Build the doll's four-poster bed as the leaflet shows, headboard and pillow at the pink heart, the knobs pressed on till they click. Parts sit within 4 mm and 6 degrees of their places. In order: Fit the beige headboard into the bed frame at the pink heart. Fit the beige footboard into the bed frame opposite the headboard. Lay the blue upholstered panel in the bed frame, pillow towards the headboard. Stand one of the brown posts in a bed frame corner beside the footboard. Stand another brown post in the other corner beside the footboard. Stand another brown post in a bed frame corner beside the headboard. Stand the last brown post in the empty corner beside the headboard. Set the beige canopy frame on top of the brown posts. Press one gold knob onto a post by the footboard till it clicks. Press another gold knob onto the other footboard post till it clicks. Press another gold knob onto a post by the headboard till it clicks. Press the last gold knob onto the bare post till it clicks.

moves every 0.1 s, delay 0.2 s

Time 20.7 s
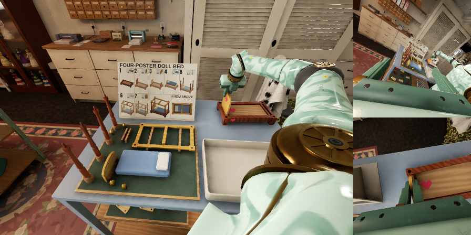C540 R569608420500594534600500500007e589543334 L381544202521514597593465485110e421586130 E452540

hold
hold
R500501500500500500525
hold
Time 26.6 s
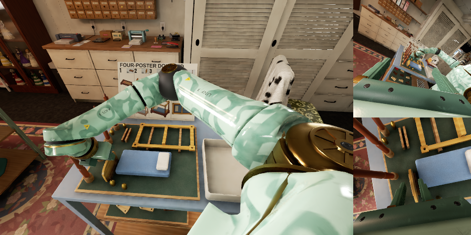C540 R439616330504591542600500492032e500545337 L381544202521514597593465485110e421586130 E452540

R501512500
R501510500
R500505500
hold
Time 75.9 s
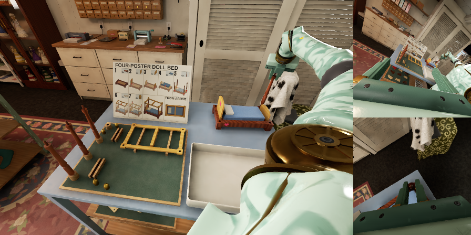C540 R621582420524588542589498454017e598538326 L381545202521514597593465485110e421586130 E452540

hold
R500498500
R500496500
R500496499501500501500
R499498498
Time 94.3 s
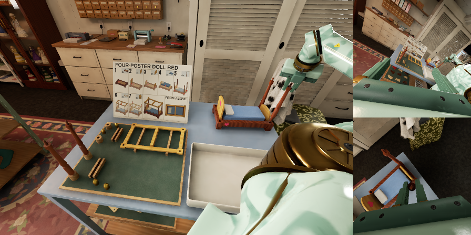C540 R619579386522592534583500445017e616542297 L381544202521514597593465485110e421586130 E452540

R500505500
R500505500
R500505500
R500504500
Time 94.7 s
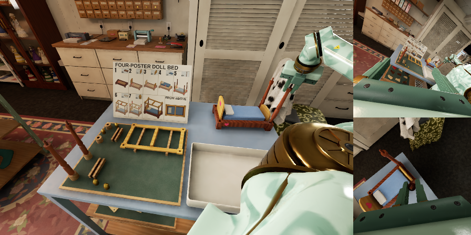C540 R620581386522592534583500445017e616543297 L381544202521514597593465485110e421586130 E452540

R500504500
R500505499
R500505499
R500505500
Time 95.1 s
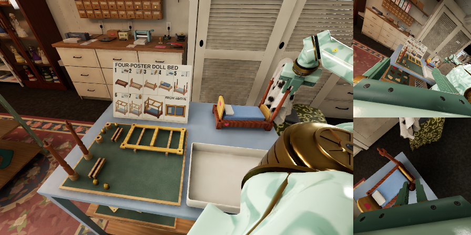C540 R620583387522592534584500445017e616544297 L381544202521514597593465485110e421586130 E452540

R500505500
R500505500
R500504500
R500504500
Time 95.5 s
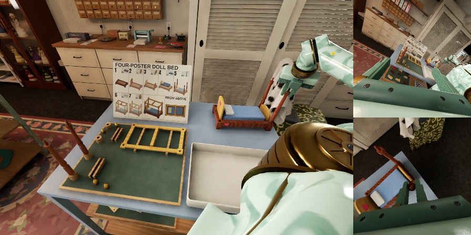C540 R620585386522592534583500445017e616544297 L381544202521514597593465485110e421586130 E452540

R500505500
R500505500
R500504500
R500504500
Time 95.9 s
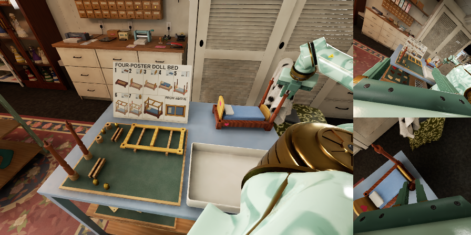C540 R620588386522592534584500445017e616545297 L381544202521514597593465485110e421586130 E452540

R500503500
hold
R500500500
hold
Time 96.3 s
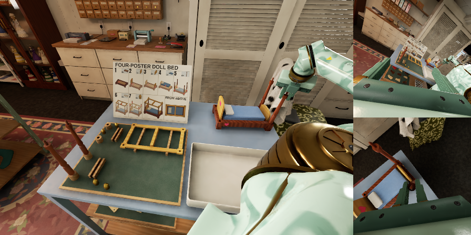C540 R620589387522591534583500445017e616546297 L381544202521514597593465485110e421586130 E452540

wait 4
R500500499500500500528
hold
hold
hold
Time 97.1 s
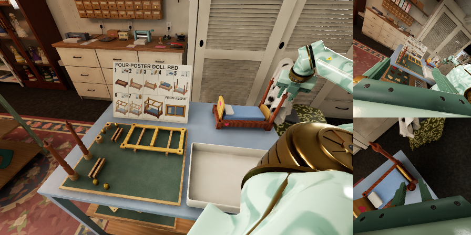C540 R620589386522591534584500445045e616546297 L381544202521514597593465485110e421586130 E452540

R500496500
R500488500
R499477500
R496465499
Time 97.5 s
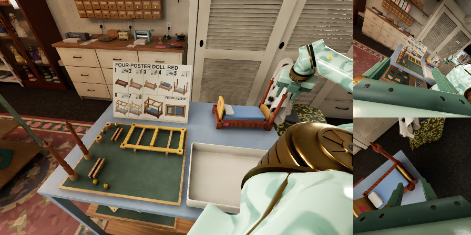C540 R620588386522591534583500445045e616545297 L381544202521514597593465485110e421586130 E452540

R487463497
R469473493500499500500e499490502
R455485491500498500500e499496502
R449494490500496500500e498498505
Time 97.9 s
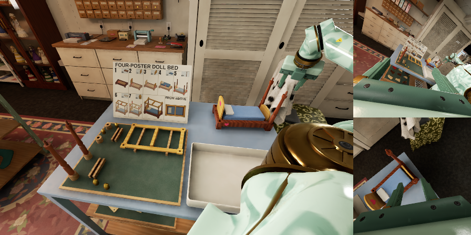C540 R615574386522591534584500445045e616539297 L381544202521514597593465485110e421586130 E452540

R447498489500493500500e498498505
R446500489499490501500e497500508
R446500489499488501500e495501512
R445500490500486500500e494501514
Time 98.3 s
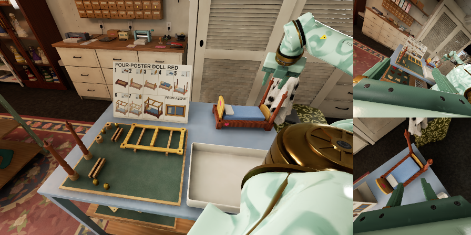C540 R593572381520591536588500452045e615538299 L381544202521514597593465485110e421586130 E452540

R444501489500485500500e493501516
R445500489499485501500e491501519
R445500489499485501500e489503522
R445500489499485501500
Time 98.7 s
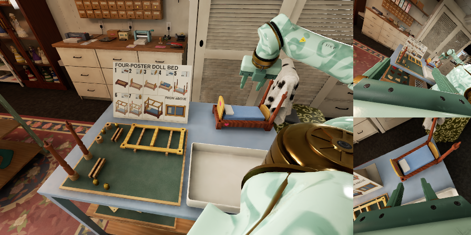C540 R570572377512591539596500471045e613538304 L381545202521514597593465485110e421586130 E452540

R445500489500485501500
R446500489500485500500
R446500489499485500500
R446500489499485500500
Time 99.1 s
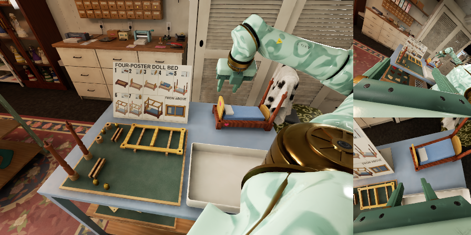C540 R549572373504592540599500490045e607539315 L381545202521514597593465485110e421586130 E452540

R446500488500485501500
R446500488500485501500
R446500488500485500500
R446499489500485500500
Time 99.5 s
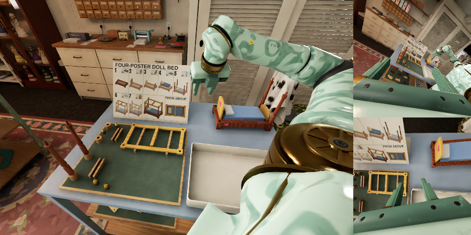C540 R522572367494592539599500515045e596539328 L381545202521514597593465485110e421586130 E452540

R446499489499485501500
R447499488499485501500
R447499488500485500500
R447499488500485500500e457498515
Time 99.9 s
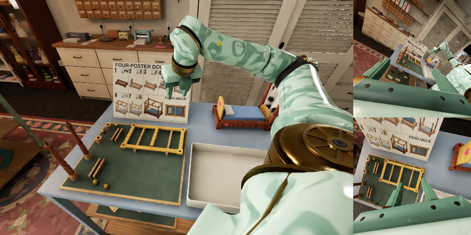C540 R499572363486592536593500537045e578541341 L381545202521514597593465485110e421586130 E452540

R447500488500485500500e456498512
R447499488500485501500
R446499488500485501500
R447499488500486501500
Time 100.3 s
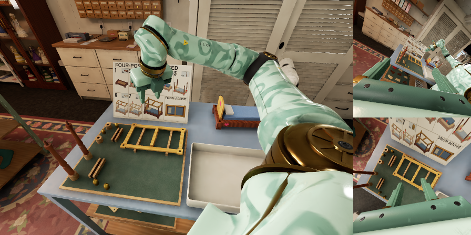C540 R475572357479593531582499557045e558541348 L381544202521514597593465485110e421586130 E452540

R448500488500486500500
R447500488500485500500
R446499488501485501500
R447499489501486501500
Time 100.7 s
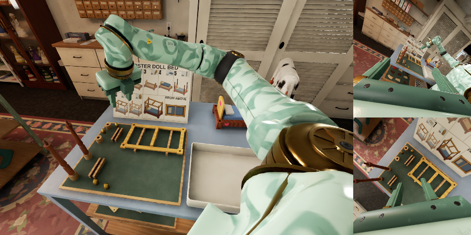C540 R452572352473593525568500573045e538541349 L381544202521514597593465485110e421586130 E452540

R448499489500488501500
R448499489500490501500
R449501489500493501500
R452504490500496501500
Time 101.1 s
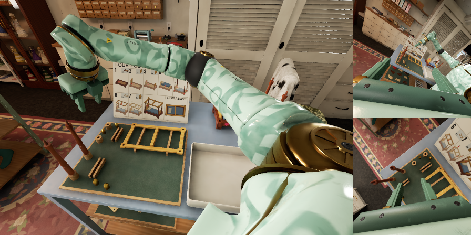C540 R429572347469593519552500585045e518540345 L381544202521514597593465485110e421586130 E452540

R460508492501498501500
R475511496
R488511499
hold
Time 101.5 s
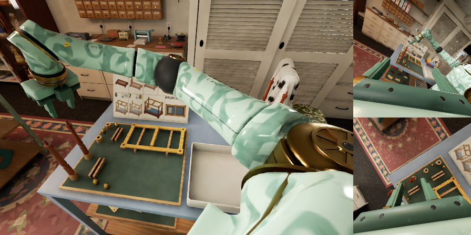C540 R410575343468593518547500588045e499539336 L381544202521514597593465485110e421586130 E452540

hold
hold
hold
R500500501
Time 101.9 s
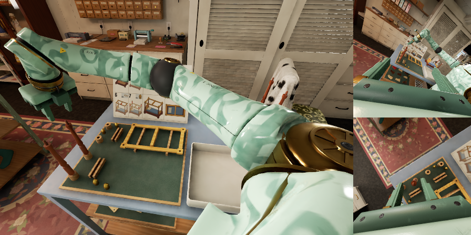C540 R408577343467593518547500588045e496541334 L381544202521514597593465485110e421586130 E452540

hold
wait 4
R502499500
hold
hold
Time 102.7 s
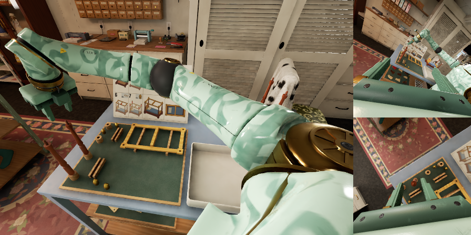C540 R408577343467593518547500588045e497541334 L381544202521514597593465485110e421586130 E452540

hold
R500507499
R501514499
R501520500
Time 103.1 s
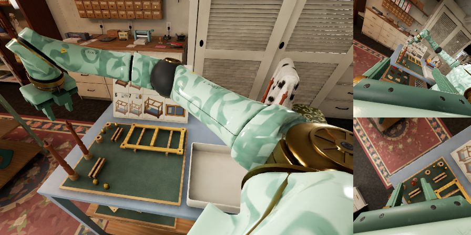C540 R408577343467593518547500588045e497541335 L381544202521514597593465485110e421586130 E452540

R500523501
R500522500
R501517499
R501513499
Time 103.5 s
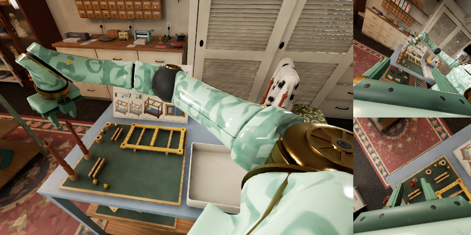C540 R408585343467593518547500588045e497546335 L381544202521514597593465485110e421586130 E452540

R500511500
R500506500
hold
hold
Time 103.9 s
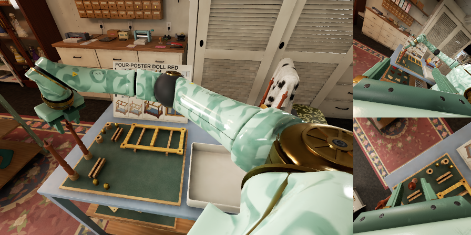C540 R408592343467593518547500588045e498550335 L381544202521514597593465485110e421586130 E452540

R501500500499500500460
R501500500499500500460
R500499500500500500460
R500499500500500500482
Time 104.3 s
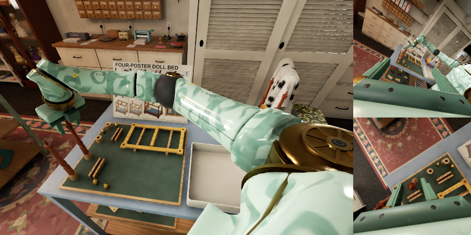C540 R408592343467593517547500588031e498550335 L381544202521514597593465485110e421586130 E452540

R500498500
R501491500
R501482500
R504475500e501490501
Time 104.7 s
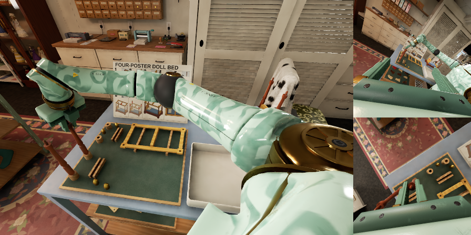C540 R408592343467593517547500588017e498550335 L381544202521514597593465485110e421586130 E452540

R509473501
R524477507
R540483513500502500500
R551490516500504500500
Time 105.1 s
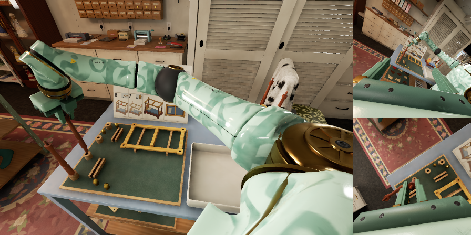C540 R411582344467593517547500588017e499546336 L381545202521514597593465485110e421586131 E452540

R554495516500507500500
R554498516499510499500
R554499518499512499500
R554500519500513499500
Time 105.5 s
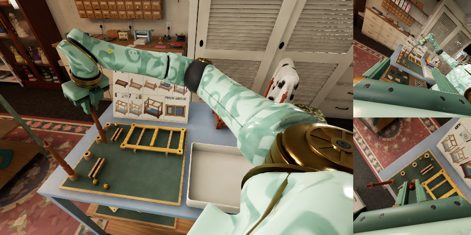C540 R429578349467592520552500585017e517544345 L381545202521514597593465485110e421586130 E452540

R554500519500514499500
R554499520499514499500
R553499521499514499500
R553499522500514500500
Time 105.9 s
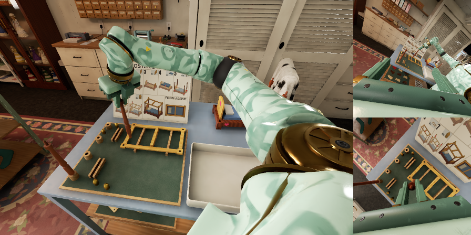C540 R452577357472592526567500574017e537544349 L381545202521514597593465485110e421586130 E452540

R553499522500514500500
R553499523500514499500
R552499525499514499500
R550498525499514500500
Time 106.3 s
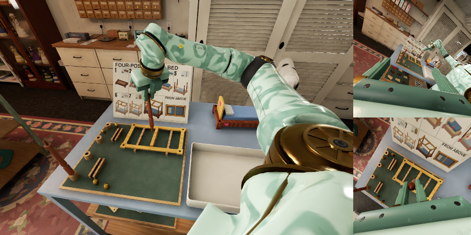C540 R478577368478592531583500556017e558544348 L381545202521514597593465485110e421586130 E452540

R550498526500514500500
R550499528501514499500
R549499529500514499500
R548498530500514500500
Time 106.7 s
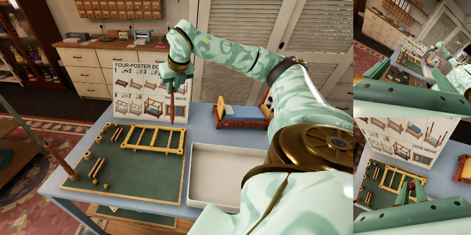C540 R500576379485593535593501538017e574543343 L381545202521514597593465485110e421586130 E452540

R546498531500514500500
R545498533500514500500
R544498534500514500500
R544498535501514500500
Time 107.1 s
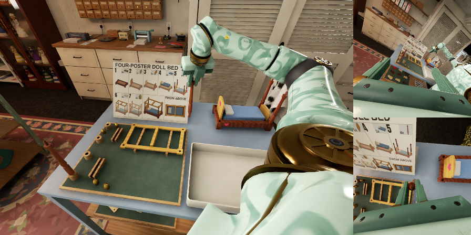C540 R518576390492593536598501520017e584541337 L381545202521514597593465485110e421586130 E452540

R544498535501513499500
R543498535501511499500
R542499535501509500500
R540502534501506500500
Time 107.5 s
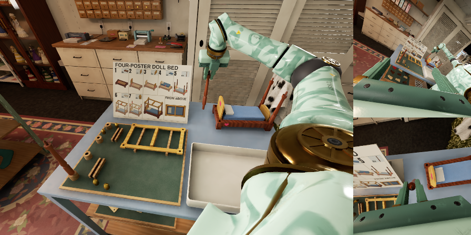C540 R537575405499593537600501500017e587541335 L381545202521514597593465485110e421586130 E452540

R536505530501504499500
R525509521
R513511512
R504508505
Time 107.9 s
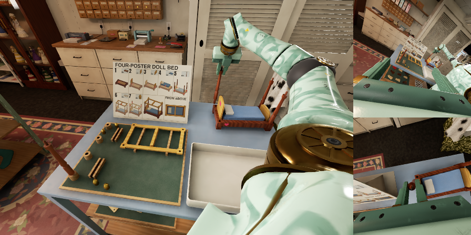C540 R555576420503593537599501490017e585541337 L381545202521514597593465485110e421586130 E452540

hold
hold
hold
hold
R501500500
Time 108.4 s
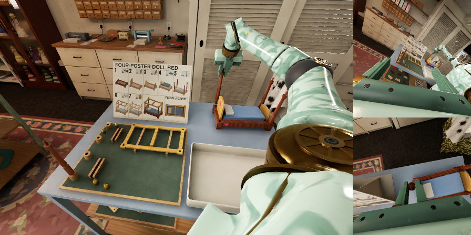C540 R558579423504592538599500489017e584542337 L381545202521514597593465485110e421586130 E452540

R501502499
R501503499
R501504499
R500504499
R500504500
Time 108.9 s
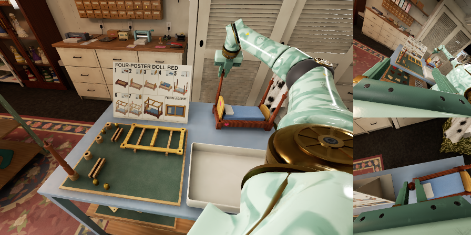C540 R559580423504592538599500490017e585542337 L381545202521514597593465485110e421586130 E452540

R500504500
R500505500
R500504499
R500504499
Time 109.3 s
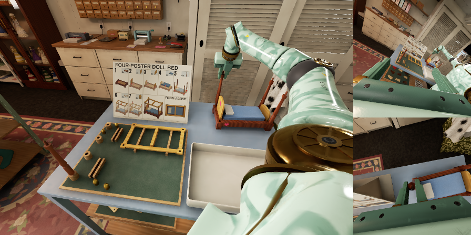C540 R559582423504592538599500490017e585542337 L381545202521514597593465485110e421586130 E452540

R500504500
R500504500
R500504500
R500505499
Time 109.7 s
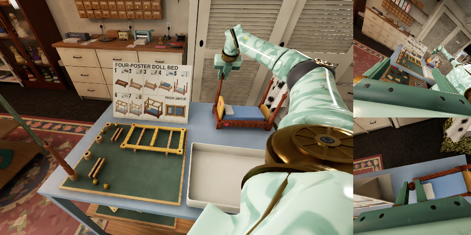C540 R559584423504592538599500489017e586542336 L381545202521514597593465485110e421586130 E452540

R500505499
R500504500
R501504500
R501504500
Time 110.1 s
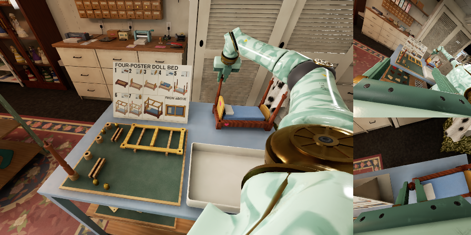C540 R559587423504592538599500489017e586543336 L381545202521514597593465485110e421586130 E452540

R500504499
R500504499
R500504500
R500503500
